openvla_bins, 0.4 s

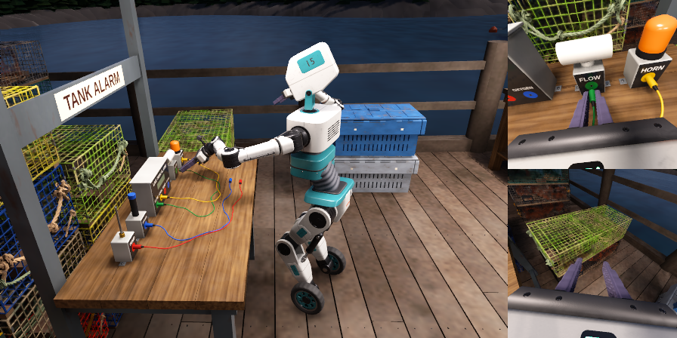R 166 -461 2434, -55 28 79, 72 -32 61, 50. L -400 0 2017, -79 54 30, 5 -43 90, 15. Base. Camera 912, -4 -90 -43

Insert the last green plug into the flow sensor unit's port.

128 128 128 128 128 128 100 118 128 129 128 128 128 1 128 128 128
